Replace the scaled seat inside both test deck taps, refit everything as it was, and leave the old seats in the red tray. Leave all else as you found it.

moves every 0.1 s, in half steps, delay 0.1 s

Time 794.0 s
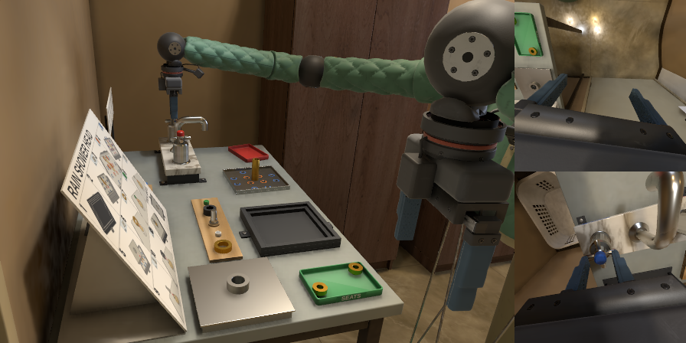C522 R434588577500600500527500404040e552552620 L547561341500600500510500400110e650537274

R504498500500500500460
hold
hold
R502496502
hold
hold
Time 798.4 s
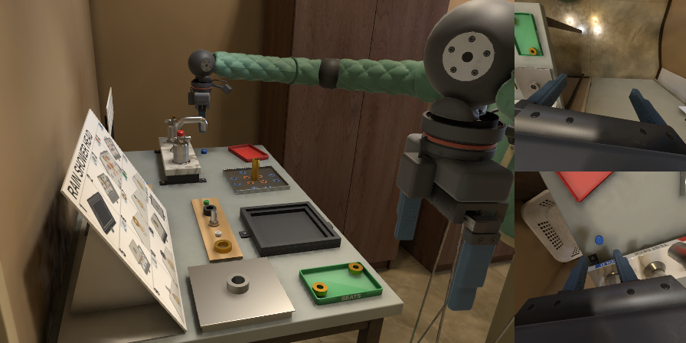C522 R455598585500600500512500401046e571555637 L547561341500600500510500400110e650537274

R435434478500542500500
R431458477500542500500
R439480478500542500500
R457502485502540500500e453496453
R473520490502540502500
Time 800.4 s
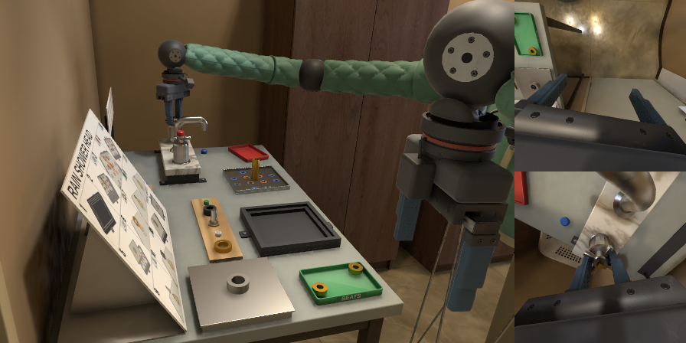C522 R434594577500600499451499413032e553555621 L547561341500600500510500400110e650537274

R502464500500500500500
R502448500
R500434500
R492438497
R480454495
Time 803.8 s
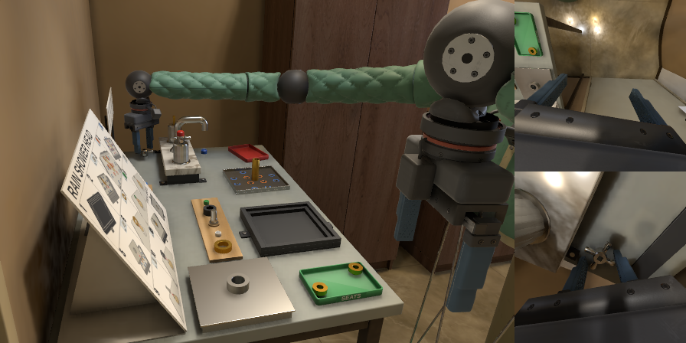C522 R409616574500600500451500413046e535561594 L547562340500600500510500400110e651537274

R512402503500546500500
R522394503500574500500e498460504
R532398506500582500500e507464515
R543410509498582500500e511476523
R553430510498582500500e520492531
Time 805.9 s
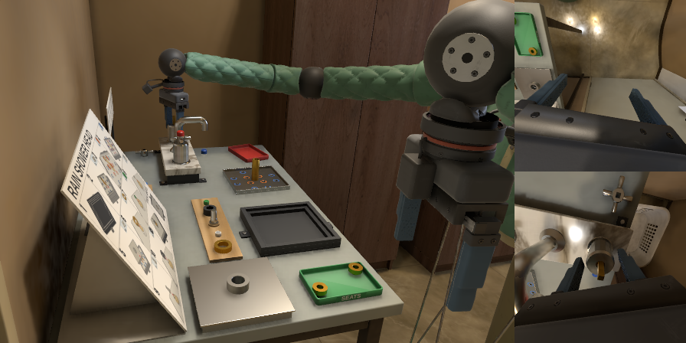C522 R434600577500600500435500576060e553562619 L547562341500600500510500400110e650537274

R502498500500500500460
R502498500500500500490
R502498500500482500490
R502498500500440500490
R502498500500404500500
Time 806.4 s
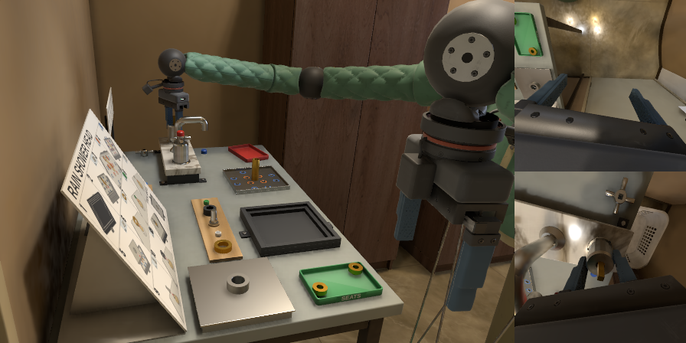C522 R434600577500600500427500568044e553562619 L547561341500600500510500400110e650537274

R502498500500390500500e491492491
R502498500500388500500
R502498502500388500500
R502498502500388500500e491490491
R502498500500390500500
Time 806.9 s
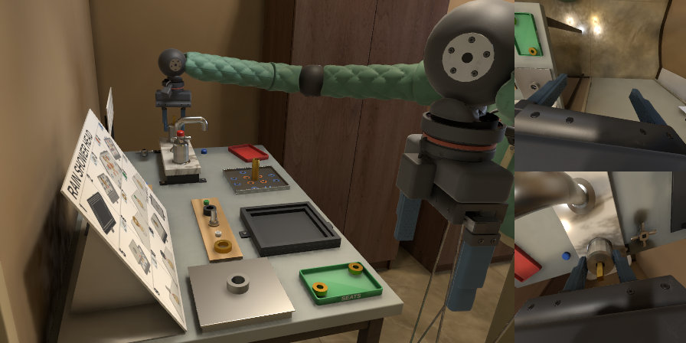C522 R434600577500600500404500472044e553560620 L547562341500600500510500400110e650537274

R502498500500390500500
R502498500500390500500
R502498500500390500500e491496489
R502498500500392500500
R502498500500394500500
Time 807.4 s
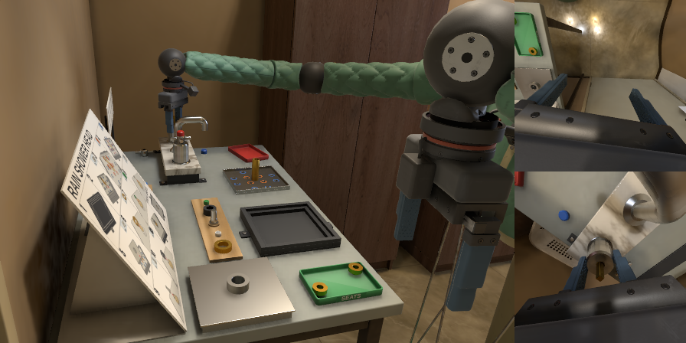C522 R434600577500600500467500406044e553557620 L547561341500600500510500400110e650537274

R502498500500396500500e489494489
R502498500500396500500
R502498500500396500500
R502498500500394500500e491496489
R502498500500394500500
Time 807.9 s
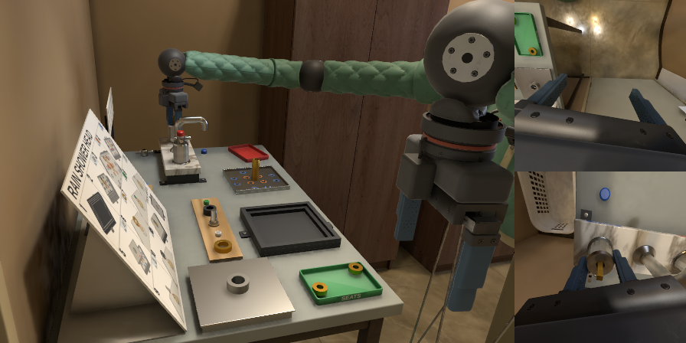C522 R434600577500600500569500428044e553556621 L547562341500600500510500400110e650537274

R502498500500392500500
R502498500500394500500e491498489
R502500500500396500500
R502500500500394500500
R502500500500394500500e491498489
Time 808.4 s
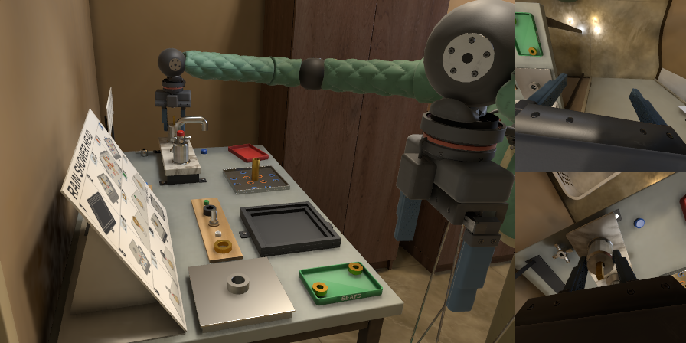C522 R434600577500600500598500520044e553554621 L547562341500600500510500400110e650537274

R502500500500394500500
R502500500500394500500
R502500500498394500500e491498489
R502500500498396500500
R502500500500392500500
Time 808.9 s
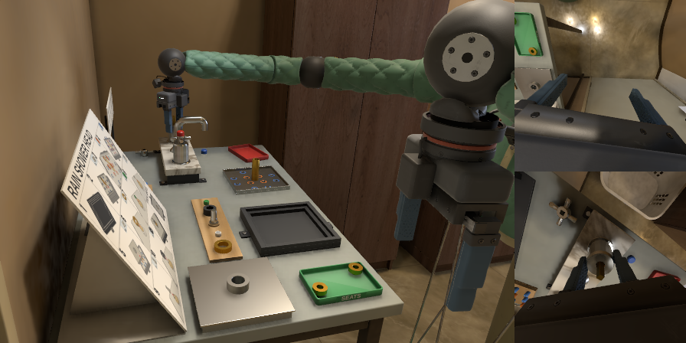C522 R434600577500600500536500593044e553552621 L547561341500600500510500400110e650537274

R502500500500406500500
R502500500498446500500
hold
hold
R502500500500500500522
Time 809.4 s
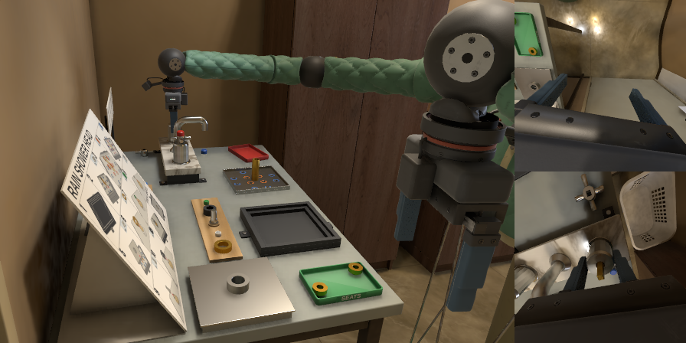C522 R434600577500600500483500599044e553552621 L547562341500600500510500400110e650537274

R502500500500508500500e491498489
R502500500498548500500e491500489
R502496500498588500500
R504496502500606500500
R504498502500608500500
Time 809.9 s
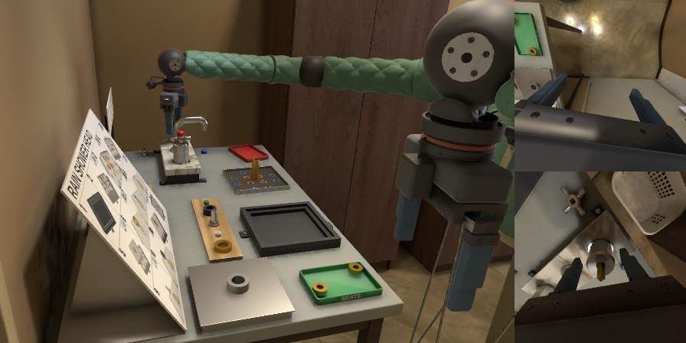C522 R434600577500600499528501596066e553552621 L547562341500600500510500400110e650537274

R502498500500608500500e489504487
R502496500500608500500
R502494502500608500500
R502498502500608500500
R502498500500608500500e485508485
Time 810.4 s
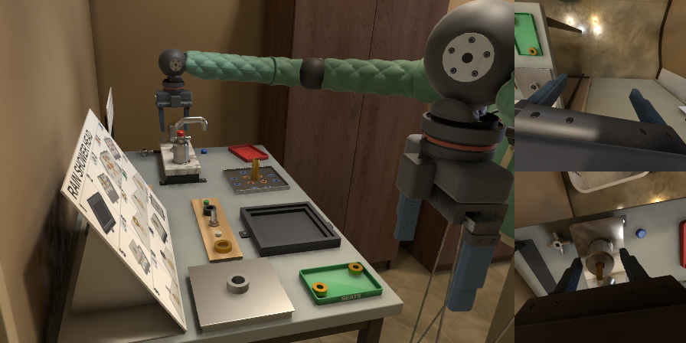C522 R434600577500600500597500525066e554554621 L547562341500600500510500400110e650537274

R502498500500608498500
R502496500500608500500e485504485
R502498500500608500500
R504498502500610500500
R504498502500608500500e489508487
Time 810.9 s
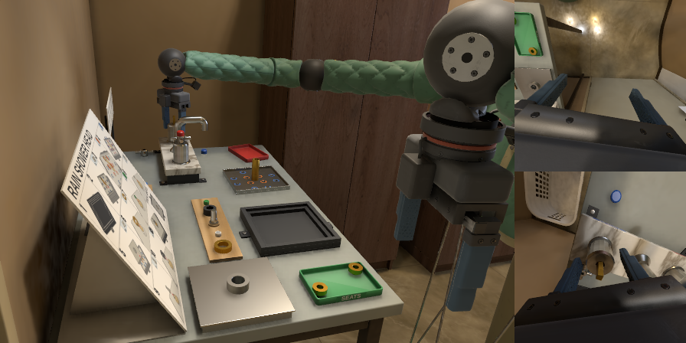C522 R434600577500600500578500437066e553555621 L547561341500600500510500400110e650537274

R502498502500606500500
R502496500498606500500
R502498500498608500500
R502496502500610500500e489506487
R502498502500608500500
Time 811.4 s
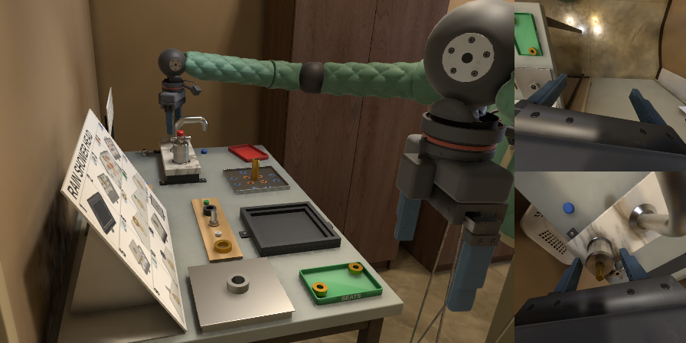C522 R434600577500600499475499403066e553557620 L547562341500600500510500400110e650537274

R502496500500606500500
R504498500500610500500e487512485
R502498502500600500460
R502498502500560500460
R502498500500512500460
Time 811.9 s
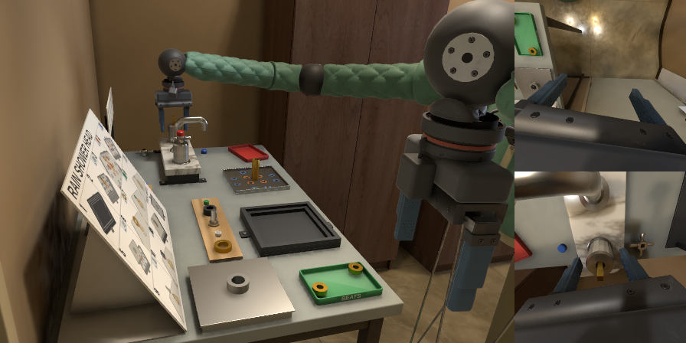C522 R434600577500600500407500464056e553559620 L547562341500600500510500400110e650537274

R502498500500456500460
R502498500500412500490e489492489
R502498500500394500490
R502498500500392500490
R502498500500390500500e489494489
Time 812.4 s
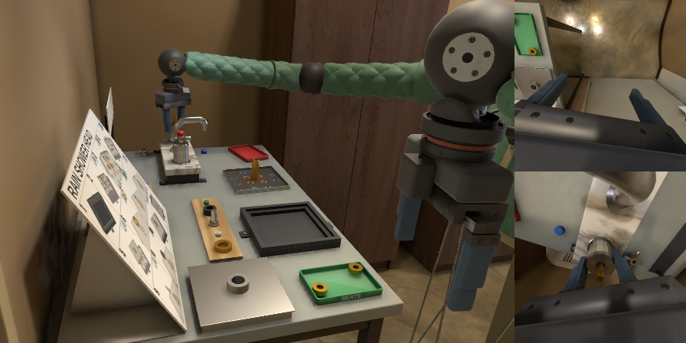C522 R434600577500600500444500417044e553558620 L547562341500600500510500400110e650537274

R502498500500392500500
R502498500500390500500
R502498500500394500500e491496489
R502498500500392500500
R502498500500390500500
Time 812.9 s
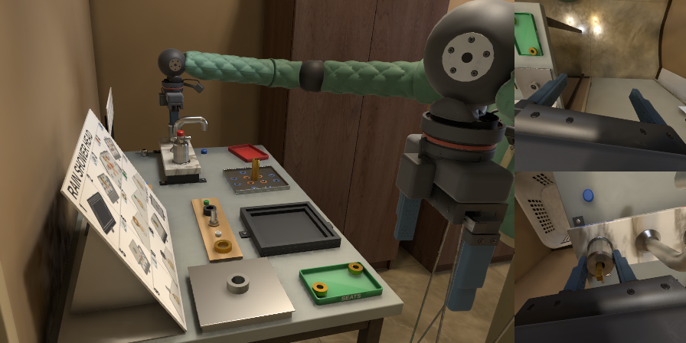C522 R434600577500600500543500410044e553556621 L547561341500600500510500400110e650537274

R502498500500394500500e491498489
R502498500500390500500
R502498500500390500500
R502498500498392500500e491496489
R502498500498390500500
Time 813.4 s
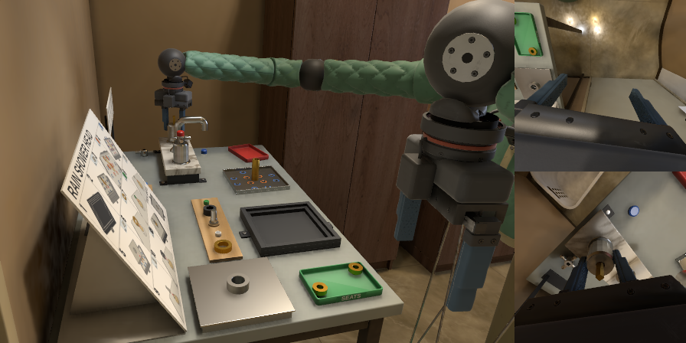C522 R434600577500600500600500491044e553555621 L547562341500600500510500400110e650537274

R502498500500392500500
R502498500500394500500e491498489
R502498500500390500500
R502498500500390500500
R502498500500392500500e491498489
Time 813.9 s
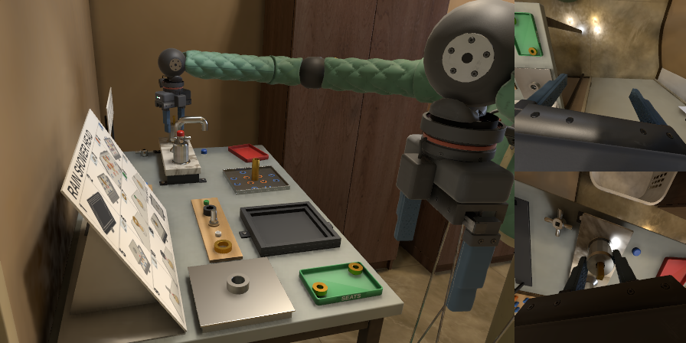C522 R434600577500600500559500581044e553553621 L547562341500600500510500400110e650537274

R502498500500392500500
R502500500500400500500
R502500500500438500500
R502500500500478500500
hold
